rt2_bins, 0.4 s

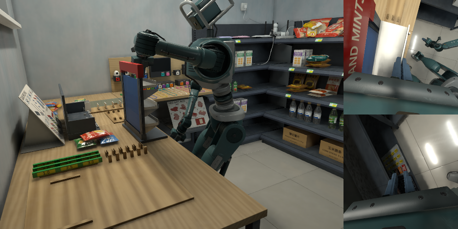R 260 -304 557, 52 -15 -84, -85 -15 -50, 17. L 401 -9 1089, 14 -26 -96, -89 -46 -1, 2. Base. Camera 227 1342 1274, 1 -96 -28, -100 0 -4

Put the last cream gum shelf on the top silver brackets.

0 128 128 128 128 128 128 215 128 130 124 130 129 128 254 128 128 128
